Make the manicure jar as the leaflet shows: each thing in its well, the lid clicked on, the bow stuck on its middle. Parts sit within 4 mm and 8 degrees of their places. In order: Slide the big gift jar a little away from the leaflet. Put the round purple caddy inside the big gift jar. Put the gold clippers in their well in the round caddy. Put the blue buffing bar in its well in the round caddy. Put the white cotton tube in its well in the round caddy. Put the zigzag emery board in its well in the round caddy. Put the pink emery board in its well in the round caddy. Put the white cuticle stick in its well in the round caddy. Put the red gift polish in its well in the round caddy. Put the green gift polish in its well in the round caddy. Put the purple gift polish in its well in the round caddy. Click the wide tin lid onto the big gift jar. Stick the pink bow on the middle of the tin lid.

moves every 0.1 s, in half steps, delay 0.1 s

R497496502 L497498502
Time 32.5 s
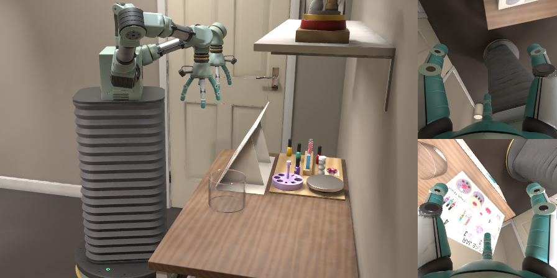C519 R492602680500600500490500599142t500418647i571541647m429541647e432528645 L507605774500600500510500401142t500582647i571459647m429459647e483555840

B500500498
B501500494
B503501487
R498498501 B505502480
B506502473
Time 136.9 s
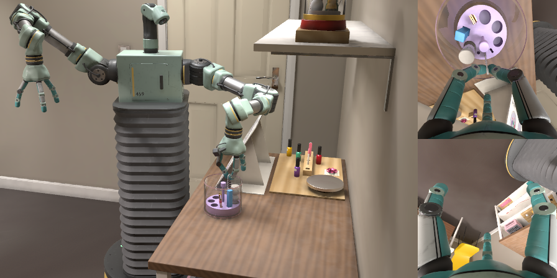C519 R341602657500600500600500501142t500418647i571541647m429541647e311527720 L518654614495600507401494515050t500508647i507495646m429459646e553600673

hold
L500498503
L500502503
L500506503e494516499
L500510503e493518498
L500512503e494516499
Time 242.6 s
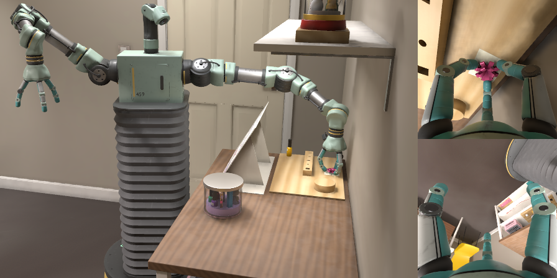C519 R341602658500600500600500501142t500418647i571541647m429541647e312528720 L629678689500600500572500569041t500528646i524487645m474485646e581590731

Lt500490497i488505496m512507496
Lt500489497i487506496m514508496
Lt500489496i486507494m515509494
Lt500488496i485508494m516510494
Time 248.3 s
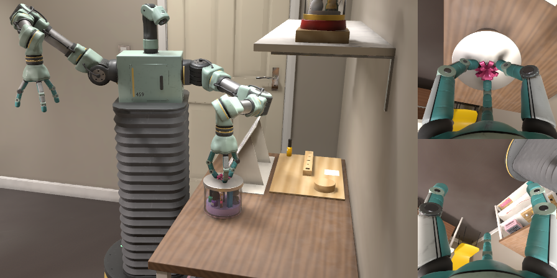C519 R341602658500600500600500501142t500418647i571541647m429541647e312528720 L513651605500600500581500559039t500526647i524487646m474485646e546601667

Li486508494m516510493
Lt500487495i484509493m518511492
Lt500486494i483510492m520512491
Lt500485494i482510492m521512490
hold
L501498502
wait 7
Lt500489496i487507495m515509494
L500500503t500497499i496502499m505503499
Lt500501500i501500500m499500500
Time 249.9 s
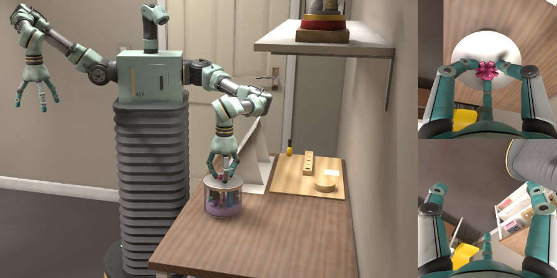C519 R341602658500600500600500501142t500418647i571541647m429541647e312528720 L513651605500600500581500559039t500526646i524487646m475485646e546601667

Lt500502500i502499500m498499500
Lt500503500i503498500m497498500
Lt500505500i504497500m497498500
Lt500507500i506496500m495497500
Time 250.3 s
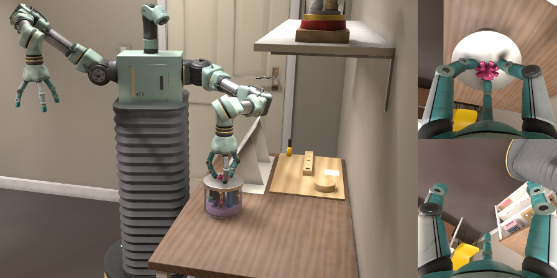C519 R341602658500600500600500501142t500418647i571541647m429541647e312528720 L512652605500600500581500559046t500530646i526485646m472484646e546601667

Lt500507500i506496500m494496500
Lt500506500i506496500
Li504497501m496497501
Lm498499501
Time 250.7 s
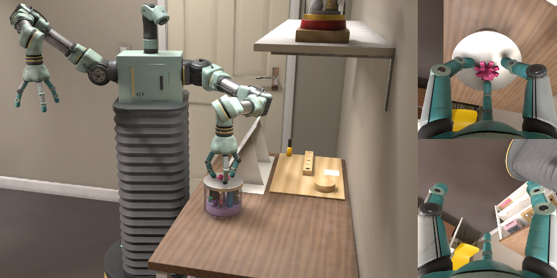C519 R341602658500600500600500501142t500418647i571541647m429541647e312528720 L513652605500600500581500559058t500538646i531482646m468481646e546601667

Lt500494499i494503499m506503499
Lt500488497i487508496m513508496
Lt500483495i480512493m520512493
L501496502t500503501i504498501m497499501
Lt500507503i508495503m493496503
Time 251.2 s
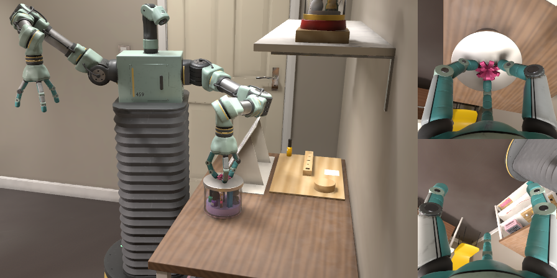C519 R341602657500600500600500501142t500418647i571541647m429541647e312528720 L513652605500600500581500559040t500529645i523487644m475486644e546601667

L502488503t500507503i509494503m492495503
L501470504t500505501i504497501m496498501
L500454503t500502500i501500500m500499500
L500458503t500499499m501501499
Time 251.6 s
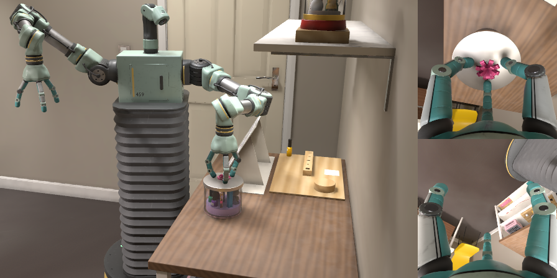C519 R341602658500600500600500501142t500418647i571541647m429541647e312528720 L513649606500600500581500559057t500537647i531482647m468482647e546599667

L501474502i499501500
hold
L501496502
hold
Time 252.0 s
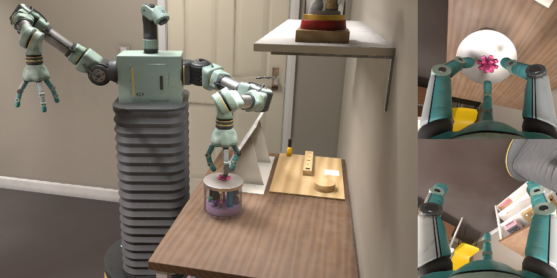C519 R341602658500600500600500501142t500418647i571541647m429541647e312528720 L513645606500600500581500559054t500536646i530483647m470483646e546597667

Li499500500
Lt500491500i492505500m508504500
L500500503t500488500i489506500m510505500
L500500503500502500500t500488500i489506500m510505500
Lt500488500i489506500m510506500
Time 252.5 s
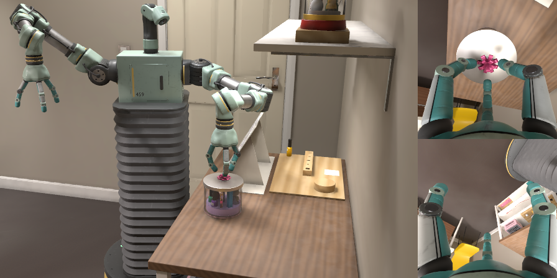C519 R341602658500600500600500501142t500418647i571541647m429541647e312528720 L513645606500600500581500559037t500526647i523487647m477486646e546597667

L501500502t500490500i495503500m510506500
L501500502t500495500i495503499m504502500
L501502502t500496500i496502500m504503500
Lt500497499i495503498m503502498
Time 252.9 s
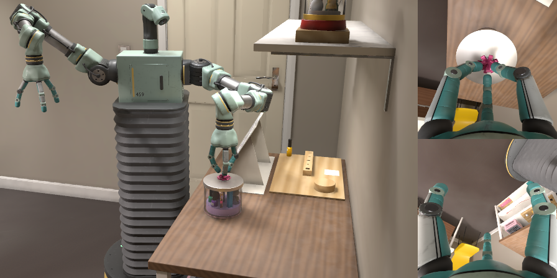C519 R341602658500600500600500501142t500418647i571541647m429541647e312528720 L513646605500600500581500558018t500516647i515491647m485491647e546597667

L500500503t500492497i489506495m510506495
L500500503t500498499i497502499m503501499
L500500503t500496498i494503497m506503498
L500502503t500504502i505497503m496498503
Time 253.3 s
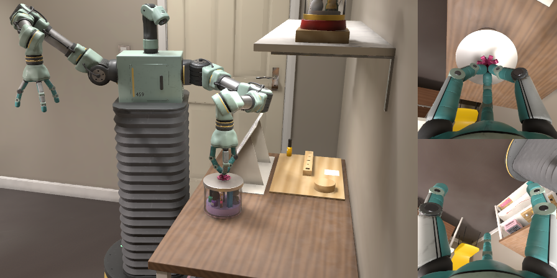C519 R341602658500600500600500501142t500418647i571541647m429541647e312528720 L513646605500600500581500558004t500511645i508495644m491495644e546597667

hold
L501502502
L501502502i502499501
L501504502
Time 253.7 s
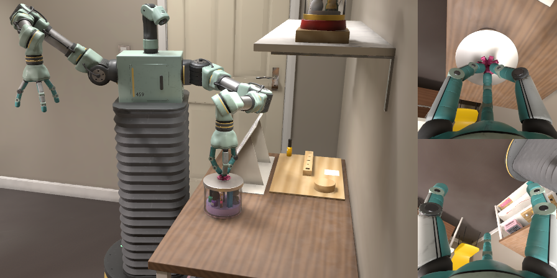C519 R341602658500600500600500501142t500418647i571541647m429541647e312528720 L513647605500600500581500558011t500514647i512493647m488493646e546598667

L500506503
L500508503
L501508504
hold
Lm500499501
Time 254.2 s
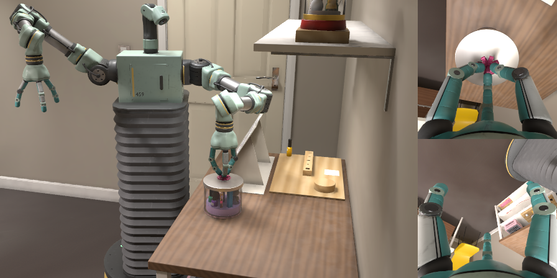C519 R341602658500600500600500501142t500418647i571541647m429541647e312528720 L512648605500600499581500558012t500514647i512493647m488494646e546598667

hold
Lm500498501
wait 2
L501502504
L501496504
L501488504
L501482504
L501482502
Lm500501500
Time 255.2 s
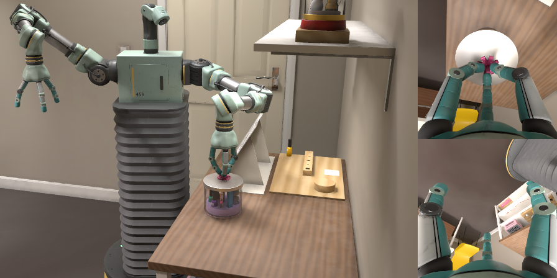C519 R341602657500600500600500501142t500418647i571541647m429541647e312528720 L513646605500600500581500558013t500514647i512493647m487492647e546597667

hold
hold
L500494503i501500500
L499474506t500509500i508495500m493496500
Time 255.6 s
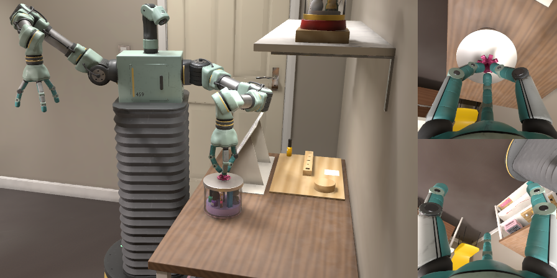C519 R341602658500600500600500501142t500418647i571541647m429541647e312528720 L513645605500600500581500558012t500514647i512493647m487493647e546597667

L500450510t500517500i515491500m485491500
L498422524t500521500i521488500m479488500
L494412538t500521500i519489500m481489500e517442509
L493418543e519442511
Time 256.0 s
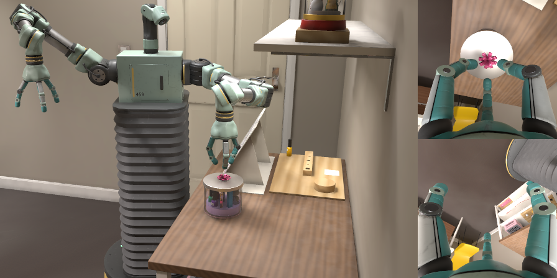C519 R341602657500600500600500501142t500418647i571541647m429541647e312528720 L512635608500600500581500558056t500536647i531482647m469482647e548590668

L494436538
L498460524
hold
hold
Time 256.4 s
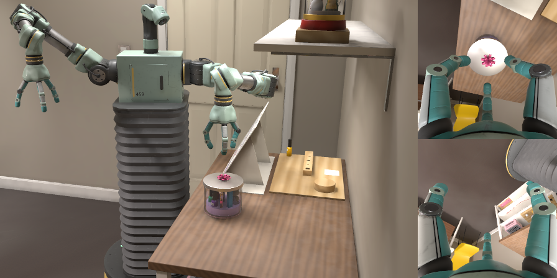C519 R341602658500600500600500501142t500418647i571541647m429541647e312528720 L511627613500600500581500558070t500543647i537478647m463479647e550584669

L500498503
hold
hold
hold
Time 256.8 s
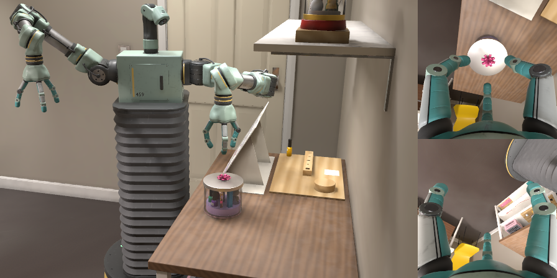C519 R341602657500600500600500501142t500418647i571541647m429541647e312528720 L511627613500600500581500558070t500543647i537478647m463479647e550584669

hold
hold
hold
hold
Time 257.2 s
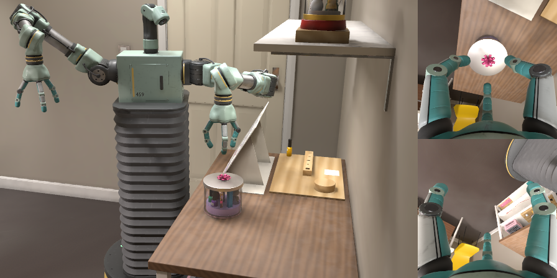C519 R341602658500600500600500501142t500418647i571541647m429541647e312528720 L511627613500600500581500558070t500543647i537478647m463479647e550584669

hold
hold
hold
hold
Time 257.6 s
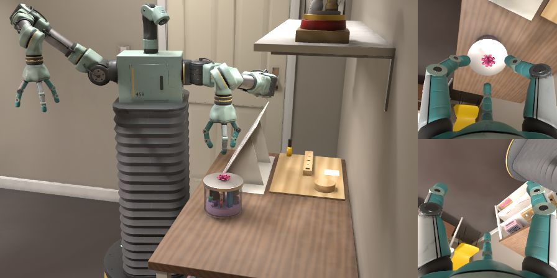C519 R341602658500600500600500501142t500418647i571541647m429541647e312528720 L511627613500600500581500558070t500543647i537478647m463479647e550584669

done
